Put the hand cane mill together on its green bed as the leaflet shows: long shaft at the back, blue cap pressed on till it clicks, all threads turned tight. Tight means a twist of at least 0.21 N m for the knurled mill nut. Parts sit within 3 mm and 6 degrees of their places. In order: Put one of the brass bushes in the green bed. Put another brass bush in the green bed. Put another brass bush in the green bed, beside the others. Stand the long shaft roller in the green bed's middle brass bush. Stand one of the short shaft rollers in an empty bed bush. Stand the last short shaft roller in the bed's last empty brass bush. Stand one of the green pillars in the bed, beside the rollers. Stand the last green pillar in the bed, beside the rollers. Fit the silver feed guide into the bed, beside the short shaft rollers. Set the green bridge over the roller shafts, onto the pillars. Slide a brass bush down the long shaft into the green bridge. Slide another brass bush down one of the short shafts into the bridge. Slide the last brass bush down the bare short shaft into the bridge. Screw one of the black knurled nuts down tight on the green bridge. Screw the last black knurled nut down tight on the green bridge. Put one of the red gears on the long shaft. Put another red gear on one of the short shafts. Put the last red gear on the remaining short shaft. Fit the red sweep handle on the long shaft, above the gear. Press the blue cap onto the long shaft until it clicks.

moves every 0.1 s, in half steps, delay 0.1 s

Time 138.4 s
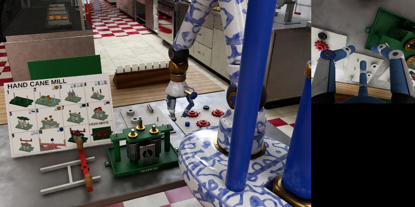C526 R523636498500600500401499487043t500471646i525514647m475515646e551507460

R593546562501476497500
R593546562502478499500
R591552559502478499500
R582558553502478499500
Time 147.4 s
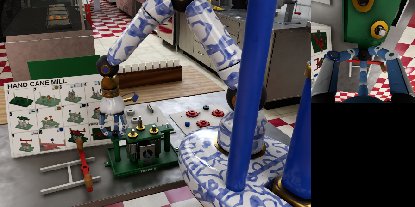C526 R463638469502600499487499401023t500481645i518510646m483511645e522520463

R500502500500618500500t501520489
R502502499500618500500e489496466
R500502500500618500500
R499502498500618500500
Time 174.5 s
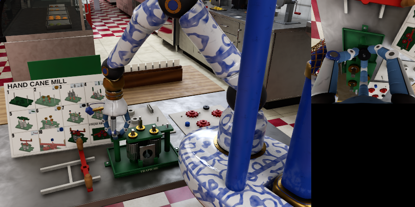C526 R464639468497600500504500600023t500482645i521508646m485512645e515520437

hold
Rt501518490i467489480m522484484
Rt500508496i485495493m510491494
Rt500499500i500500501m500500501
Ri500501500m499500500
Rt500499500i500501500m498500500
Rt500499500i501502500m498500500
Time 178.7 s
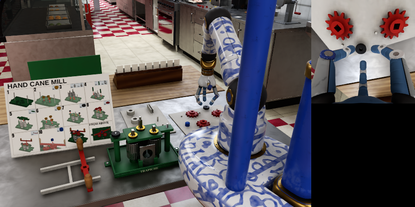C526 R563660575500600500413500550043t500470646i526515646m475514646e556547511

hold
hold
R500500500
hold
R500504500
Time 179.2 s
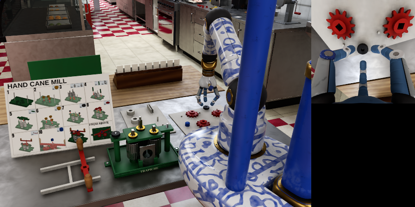C526 R564660576500600500413500550043t500470646i526515646m475514646e557548511

R502516499
R503526501t500503500i497499500m503498500
R502528499t500509500i492496500m508496500
R500524500t500511500i490495500m510494500
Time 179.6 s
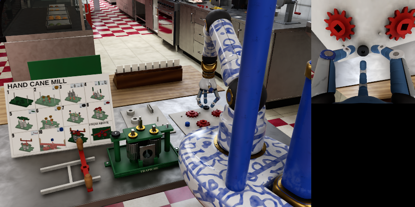C526 R564664576500600500413500550042t500471646i525514646m475514646e557550512

R500514500m507496500
Rt500507497i491495496m509494496
Rt500515492i480488488m520488488
Rt500523486i471483479m530483478
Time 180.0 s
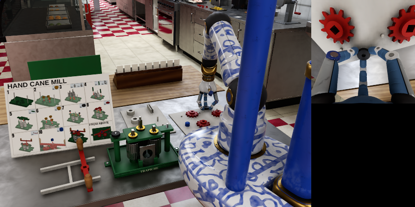C526 R564667575500600500413500550027t500479647i519511647m482511647e557552513

Rt500523487
Rm529485480
R500492500m529486480
R499476498t500521488i472482480
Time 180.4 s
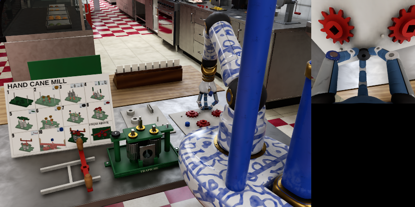C526 R564667575500600500413500550023t500481645i518511646m483508646e557552513

R494462492500492500500
R482460471498472501500
R469462448498450501500
R456466426500432500500
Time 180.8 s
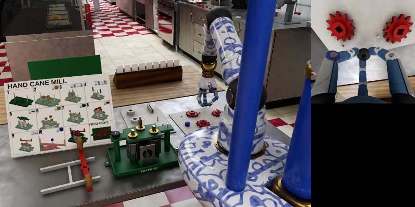C526 R562660573500600500409500541023t500481645i518511646m483509645e557545510

R447468412499420498500
R445468409497416499500m530487481
R444470407497416499500
R444470407497418499500
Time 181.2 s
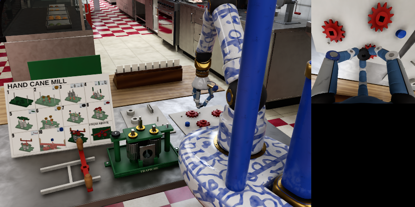C526 R551653555500600501401500484023t500481645i518511646m483509646e557530499

R442470409497418499500
R444470407497416499500
R444470407497416499500
R442468409496418501500
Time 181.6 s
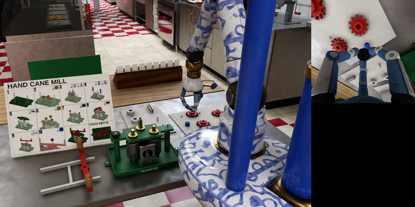C526 R539646534501600501430501428023t500481645i518511646m483509646e556519486

R444470407496418501500
R444470407498416501500
R444470407498416501500e494474441
R444470407497418499500
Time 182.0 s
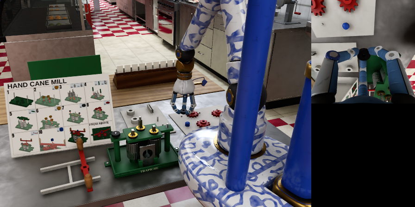C526 R528640516500600501479501402023t500481645i518511646m483509646e556512474

R444470410497418499500t500521489i472481479m530488480
R447472415497422499500
R453480423497432499500
R466496446496452501500
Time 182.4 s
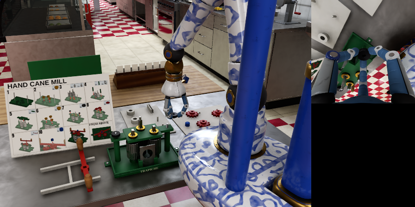C526 R515633493501600501547501412023t500481645i519510646m484510645e555507461

R479508469497472502500
R489508488498488501500i470483479m527486481
hold
R499500498498500501500
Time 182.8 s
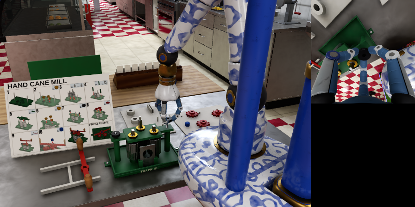C526 R510633485501600501568500427023t500481645i520510646m485511645e554507460

hold
hold
Rt500520489i469484479m527486482
R498502501501500497500
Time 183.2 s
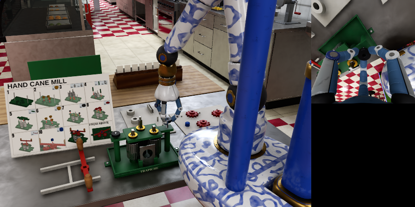C526 R510633485500600500568500427023t500481645i520510646m485510645e554507460

R497504499
R497508499i469483478
R500510500
R500510500
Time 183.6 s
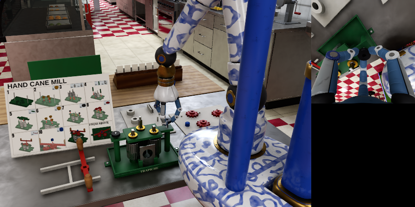C526 R510634485501600500568499427023t500481645i519510646m484510645e553507461

R500510500
R500510500
R500508500
hold
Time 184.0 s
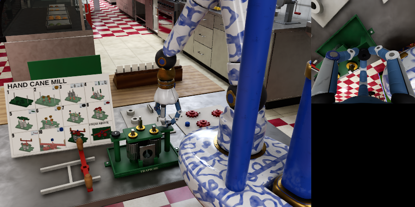C526 R510637485501600500568499427023t500481645i519510646m484510645e552508463

R501502502
hold
hold
R499500503500550500500
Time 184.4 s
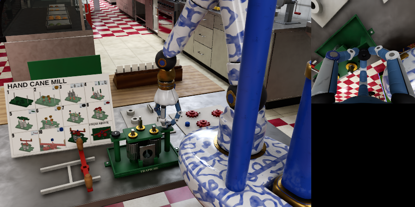C526 R510637485501600500568499427023t500481645i519511646m484510645e551508464

R499500503500600500500
R502500503500614500500
R502502503500616500500
R502502503500618500500
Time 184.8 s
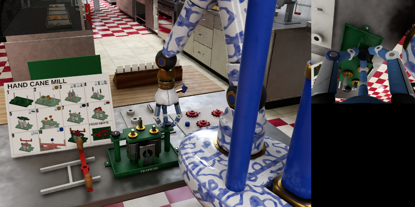C526 R510638485501600499505499400023t500481645i519511646m484510645e550508462

R502500503500616500500t501520490i469484478
R501502502500616500500
R503502501500616500500
R503502501500616500500
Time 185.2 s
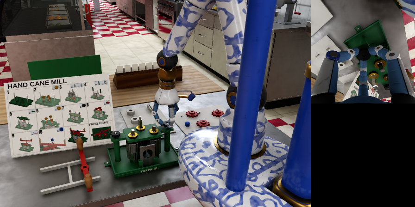C526 R510638485500600498425499434023t500481645i519511646m484510645e548508460

R502502499500616500500
R502502499500616500500
R502502499500616500500
R500502500500616500500
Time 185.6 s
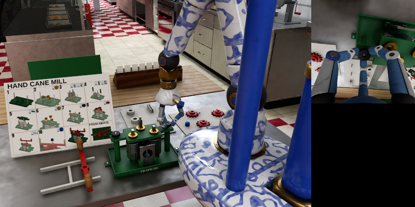C526 R511638485499600499400499505023t500481645i519511646m484510645e547507457

R499502498500616500500
R499502498500616500500
R499502498500616500500
R499502498500616500500
